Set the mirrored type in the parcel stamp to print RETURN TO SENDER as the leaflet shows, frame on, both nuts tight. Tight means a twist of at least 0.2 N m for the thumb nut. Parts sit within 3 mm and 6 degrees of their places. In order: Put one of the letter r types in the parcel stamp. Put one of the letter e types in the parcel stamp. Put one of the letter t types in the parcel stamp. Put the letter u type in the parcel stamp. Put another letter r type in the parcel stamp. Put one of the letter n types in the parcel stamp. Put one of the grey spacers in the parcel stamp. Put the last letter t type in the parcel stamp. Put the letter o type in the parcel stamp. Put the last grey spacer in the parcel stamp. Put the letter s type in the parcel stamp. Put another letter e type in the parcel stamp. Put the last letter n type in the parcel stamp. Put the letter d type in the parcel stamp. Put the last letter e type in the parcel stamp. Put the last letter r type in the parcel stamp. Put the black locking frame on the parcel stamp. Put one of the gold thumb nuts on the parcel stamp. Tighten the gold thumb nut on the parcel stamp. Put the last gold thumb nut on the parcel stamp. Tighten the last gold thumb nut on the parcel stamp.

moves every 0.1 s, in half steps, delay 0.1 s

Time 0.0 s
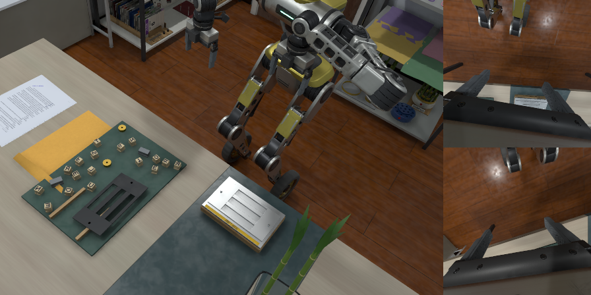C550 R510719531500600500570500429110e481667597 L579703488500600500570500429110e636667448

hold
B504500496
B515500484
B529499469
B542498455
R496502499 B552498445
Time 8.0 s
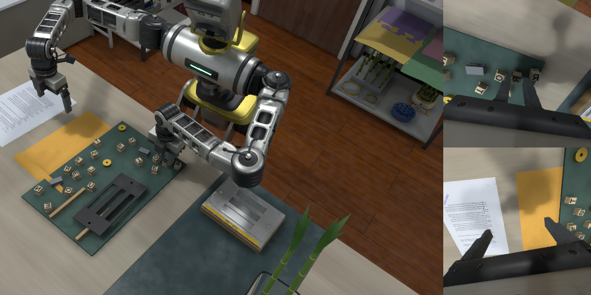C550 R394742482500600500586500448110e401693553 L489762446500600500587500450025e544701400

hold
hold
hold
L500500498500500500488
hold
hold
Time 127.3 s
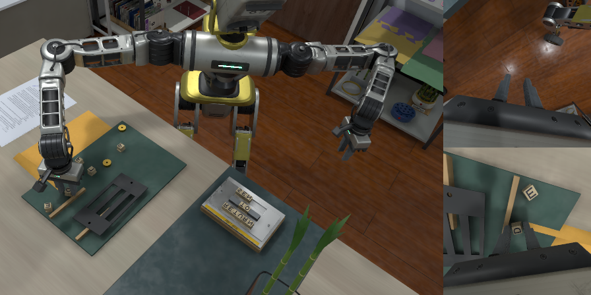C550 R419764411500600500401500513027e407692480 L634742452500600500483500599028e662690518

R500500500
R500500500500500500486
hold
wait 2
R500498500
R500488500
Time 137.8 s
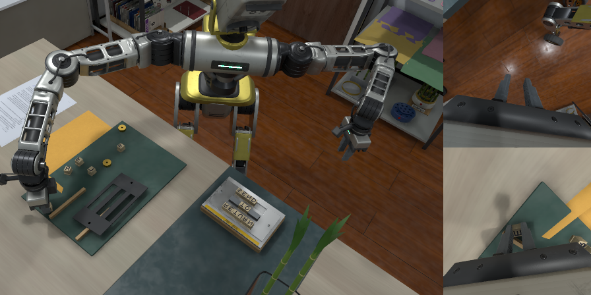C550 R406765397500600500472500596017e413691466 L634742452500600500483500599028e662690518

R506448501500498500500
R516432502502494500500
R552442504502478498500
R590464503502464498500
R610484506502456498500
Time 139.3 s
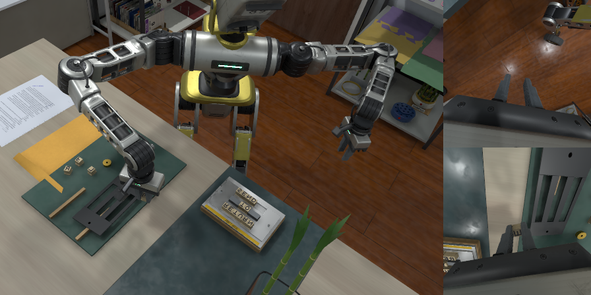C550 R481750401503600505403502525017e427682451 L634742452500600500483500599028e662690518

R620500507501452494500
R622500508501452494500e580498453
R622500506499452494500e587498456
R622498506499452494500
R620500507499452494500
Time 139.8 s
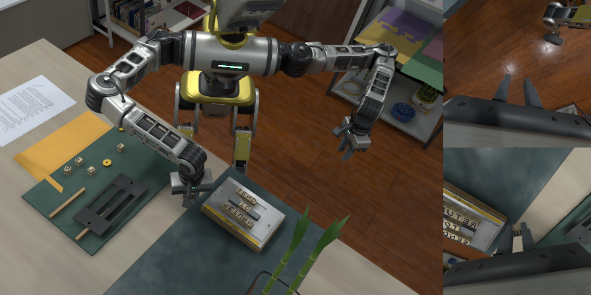C550 R514750403505600508402507479017e448683437 L634742452500600500483500599028e662690518

R620500507499452494500
R622500506499452492500
R622500506499452492500
R618500505497452492500
R608502506497456493500
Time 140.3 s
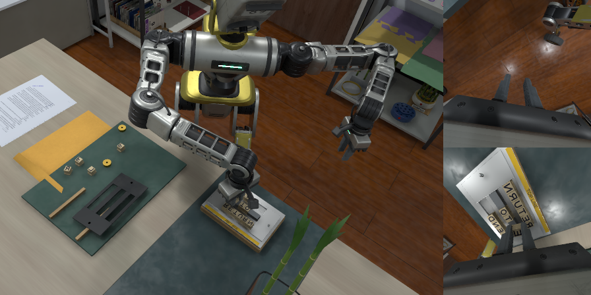C550 R548750405507599511423512438017e476686431 L634742452500600500483500599028e662690518

R592504505499464494500
R558512502499478496500
R526518500498490498500
R507514497
hold
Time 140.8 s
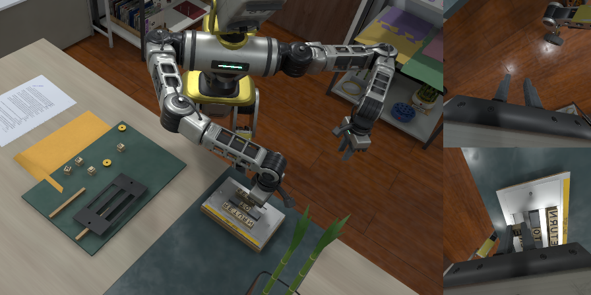C550 R565753406508599512440514421017e497691433 L634742452500600500483500599028e662690518

hold
hold
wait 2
R498508500
R498518502
R498520502500498500500
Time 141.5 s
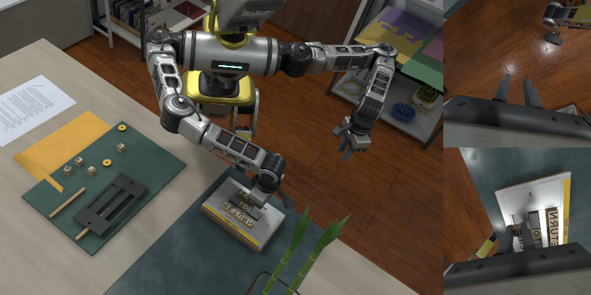C550 R565754406508599511440514421017e497691433 L634742452500600500483500599028e662690518

R498516500
R498512498
R496508497498500500500
R498506500493500505500
R498506502489500508500
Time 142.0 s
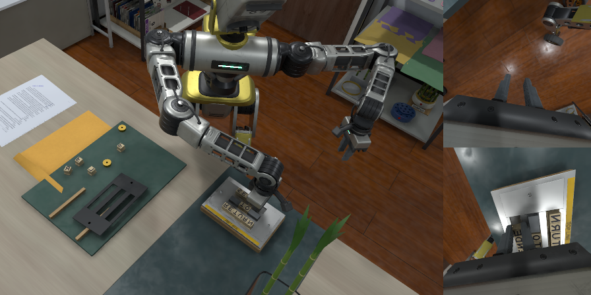C550 R564758406508599510441513421017e496694433 L634742452500600500483500599028e662690518

R498506502484500512500
R500504502486500510500
R500504502493500507500
hold
R498502500500500500500
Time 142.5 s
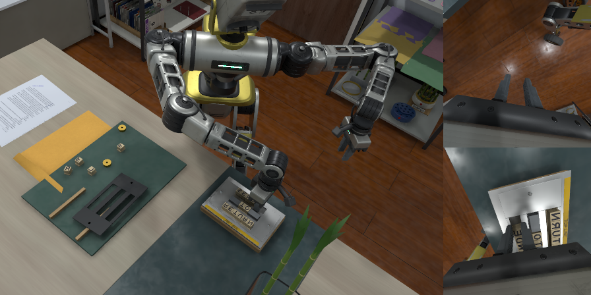C550 R564759406500600500440500420017e498691434 L634742452500600500483500599028e662690518

hold
R500502500500500500515
R500502500500500500510
hold
hold
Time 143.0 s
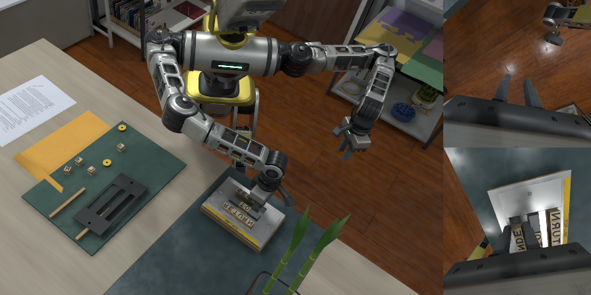C550 R564759406500600500440500420027e498691434 L634742452500600500483500599028e662690518

R500496502
R500486502
R498474500500502500500
R488454502500508502500
R469444506500516500500
R434460511500532500500
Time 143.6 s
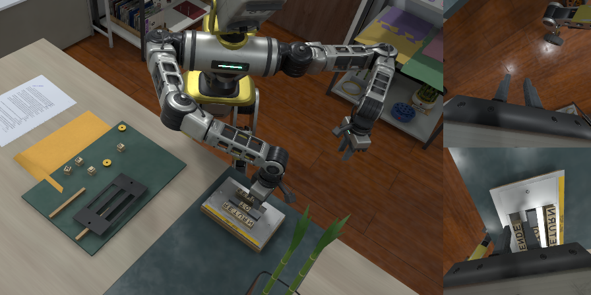C550 R563753407500600500438500422027e496688433 L634742452500600500483500599028e662690518

R401486514500548500500
R386500518502558500500e385472497
R384504519502560500500
R384506519502560500500
R382506519502560500500
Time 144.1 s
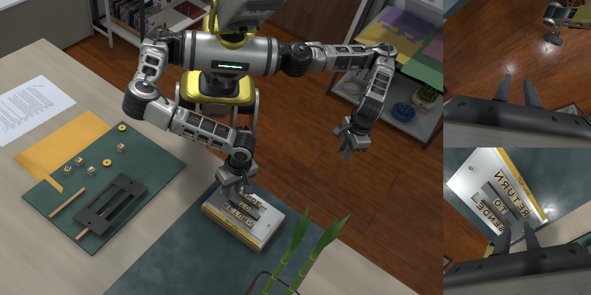C550 R538748411500600500410500455027e470680432 L634742452500600500483500599028e662690518

R382506519500560502500
R382506519500558502500
R382506519502558500500
R382506519502560500500
R382506519502560502500e410500566
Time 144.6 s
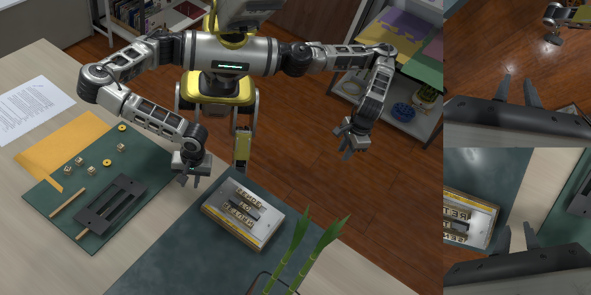C550 R506749416501600500400501510027e440678442 L634742452500600500483500599028e662690518

R382506519502558502500e414500574
R384506519500558500500
R384506519500560500500
R384504519502558502500
R384504519502558502500
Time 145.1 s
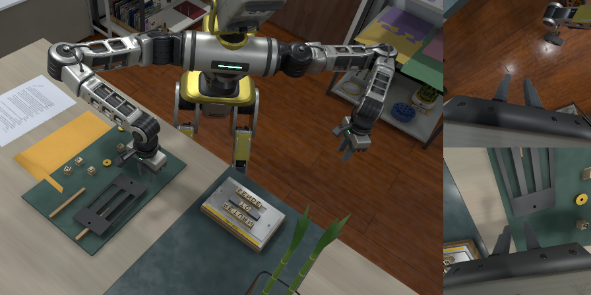C550 R474751421501600499421501562027e416681463 L634742452500600500483500599028e662690518

R384504517500558502500
R384506519500558500500
R382506519500558500500
R384504517502558502500
R384504517502558502500
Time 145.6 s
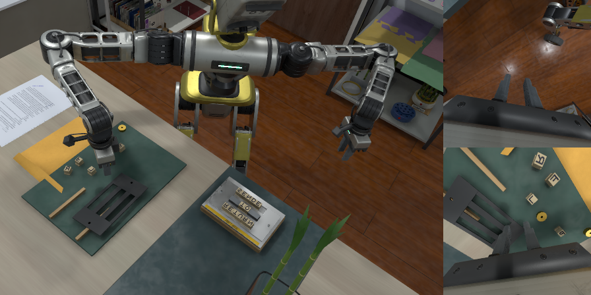C550 R442752427501600500466501594027e404690488 L634742452500600500483500599028e662690518

R386506518500558502500
R400514518500550502500
R421522513500540500500
R457526506500522500500
R486526502
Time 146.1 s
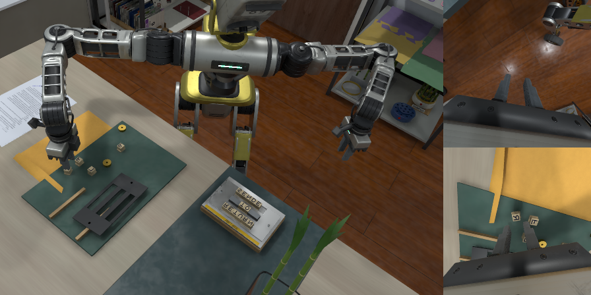C550 R414755431501600500514500599027e402695502 L634742452500600500483500599028e662690518

R500516498
hold
hold
R500500500
R500502500
R500512500
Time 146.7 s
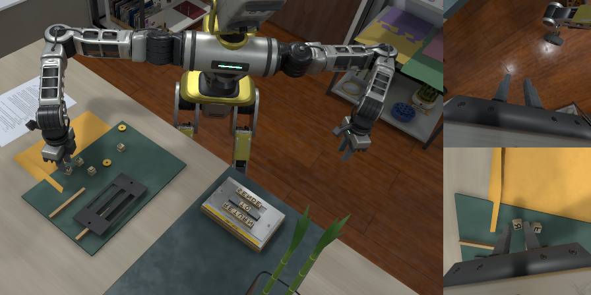C550 R412759431500600500517500599027e402695502 L634742452500600500483500599028e662690518

R500524500
R500528500
R502526498
R502516500
hold
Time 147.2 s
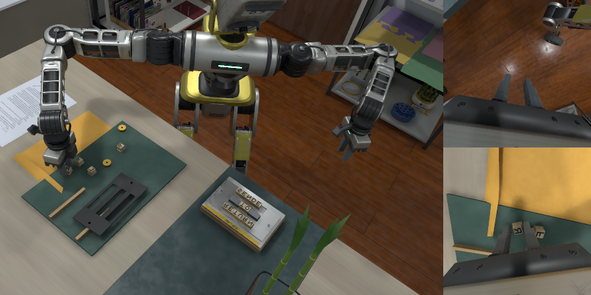C550 R412764431500600500517500599027e403695501 L634742452500600500483500599028e662690518

hold
R500500500
R500500500500500500486
hold
hold
hold
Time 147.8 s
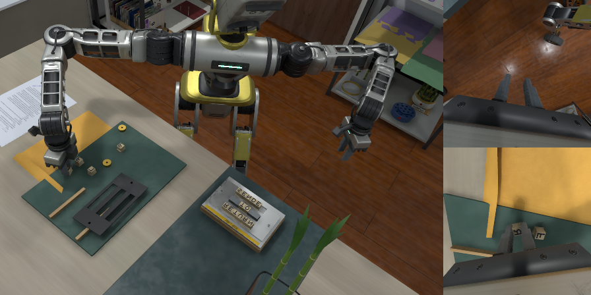C550 R412765431500600500517500599017e403695501 L634742452500600500483500599028e662690518

R500498500
R500486500
R500470500
R504448499500498500500
R515432496500492500500
R550442491502476500500
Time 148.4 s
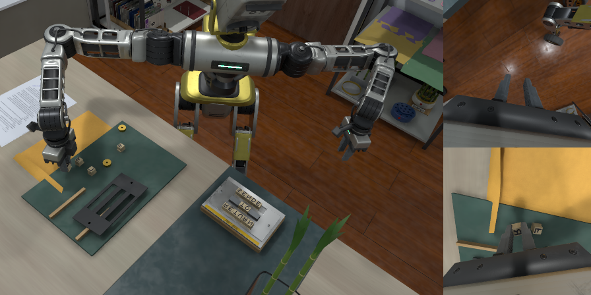C550 R413759431500600500516500599017e402695502 L634742452500600500483500599028e662690518

R589466485502458498500
R610486480502446498500
R618496479503442496500
R621500477503440496500e520460422
R620500479503440496500e527452413
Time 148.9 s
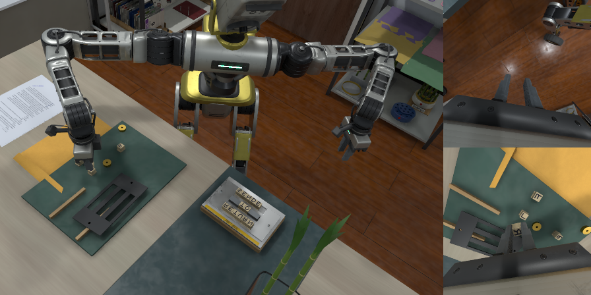C550 R436750427501600501477499597017e404691491 L634742452500600500483500599028e662690518

R618498479501442496500
R620502479501442494500
R621500477501442494500
R621500477501442494500e564476408
R621500477501442494500e571478413
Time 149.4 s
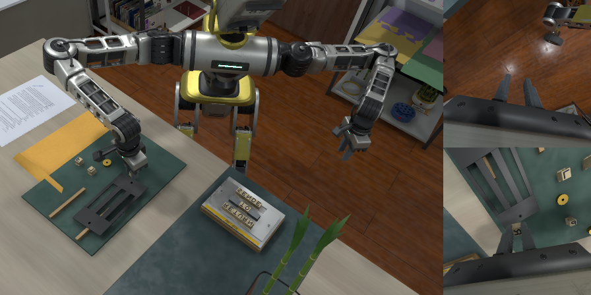C550 R469750421502600504429499570017e414682466 L634742452500600500483500599028e662690518

R618500479499440494500
R620500479499440494500
R621500477499442494500
R621500477499442494500
R619500477499442492500
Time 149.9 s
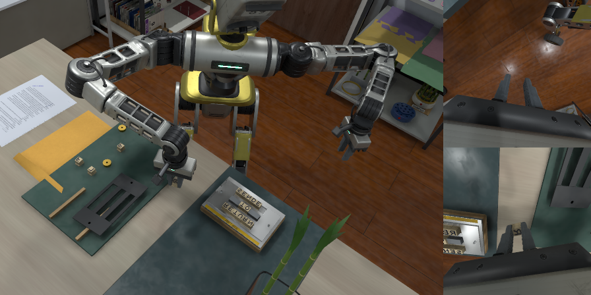C550 R502750415504600507402502521017e437679444 L634742452500600500483500599028e662690518

R619500477499442492500
R621500477499442492500e606512463
R621500477497442492500e611512472
R619500477497442492500
R619500477497442492500
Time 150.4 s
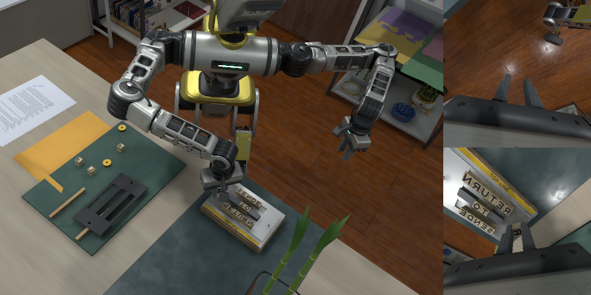C550 R535750410506599509406509466017e466682432 L634742452500600500483500599028e662690518

R617500477497444492500
R606502479497448493500
R590504481497456493500
R557512486497472495500
R524518491496488497500
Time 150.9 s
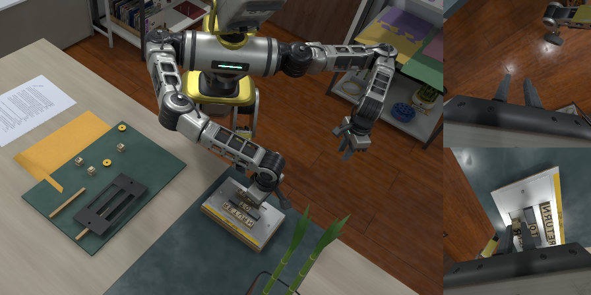C550 R565750405508599512436514425017e498689434 L634742452500600500483500599028e662690518

R503514492
hold
R498500498500500500500
hold
R500500500
